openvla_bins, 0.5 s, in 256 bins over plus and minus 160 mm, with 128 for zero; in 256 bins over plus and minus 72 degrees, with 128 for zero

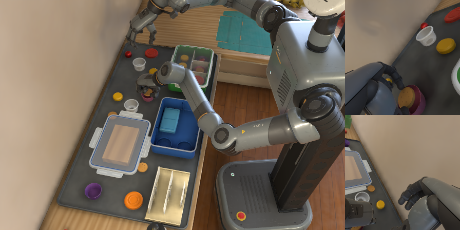R -114 -278 1331, -1 63 78, -95 25 -21, 45, tips 17 16 124, 26 77 125, 6 77 125, -13 40 67. L -111 -91 1471, -14 66 74, 86 46 -24, 19, tips 17 -22 108, 26 -70 109, 6 -44 68, -13 -42 60. Camera 1126, 0 -63 -78

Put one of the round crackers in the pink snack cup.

128 128 128 128 128 128 119 128 128 128 128 128 128 128 128 128 128 128 128 128 129 129 128 128 128 66 128 133 128 128 121 129 128 128 129 128 128 130
